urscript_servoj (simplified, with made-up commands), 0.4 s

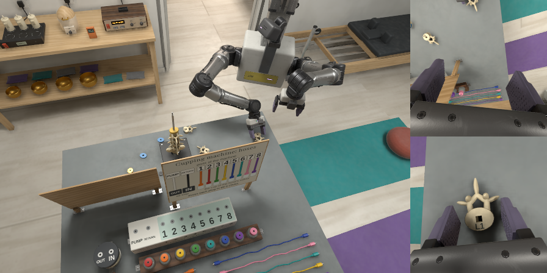R joints 103 20 -114 125 -141 60 93, 464 29 33, 59 39 -71, 54 -84 0, 62. L joints 129 12 -100 56 -57 109 -133, 560 80 393, 0 0 -100, 0 100 0, 94. Torso joints 335. Base. Camera 1340 -191 1258, -54 -5 -84, -18 98 5
right: servoj([1.7980, 0.3544, -1.9892, 2.1797, -2.4537, 1.0392, 1.6212])
right: rq_move(86)
left: servoj([2.2455, 0.2073, -1.7454, 0.9814, -0.9950, 1.9088, -2.3247])
left: rq_move(0)
set_torso([0.335])
set_base([0.000, 0.000, 0.0000])

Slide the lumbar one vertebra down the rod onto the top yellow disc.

right: servoj([1.7895, 0.3533, -1.9908, 2.1775, -2.4621, 1.0412, 1.6229])
right: rq_move(173)
